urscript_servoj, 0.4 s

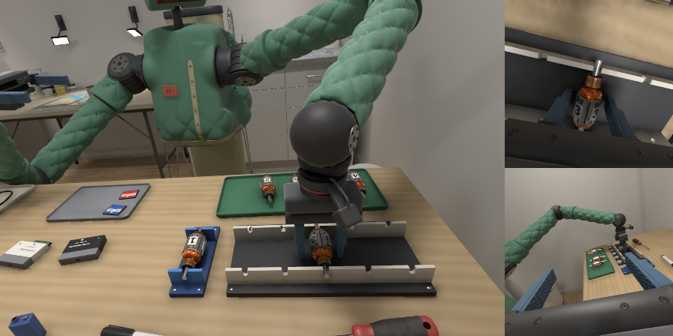R joints 46 31 -18 119 -66 67 -23, 650 -76 1095, -8 99 -7, 99 7 -7, 110. L joints -53 127 38 93 112 -69 32, 807 487 830, -1 0 -100, 10 -100 0, 52. Torso joints 480. Camera 1172 466 1184, -86 -19 -47, -16 98 -10
servoj([0.8065, 0.5484, -0.3170, 2.0752, -1.1453, 1.1615, -0.4082]) # right
rq_move(0) # right
servoj([-0.9266, 2.2137, 0.6590, 1.6252, 1.9477, -1.2076, 0.5518]) # left
rq_move(134) # left
set_torso([0.480])

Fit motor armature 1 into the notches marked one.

servoj([-0.9220, 2.2131, 0.6596, 1.6230, 1.9514, -1.2140, 0.5496]) # left
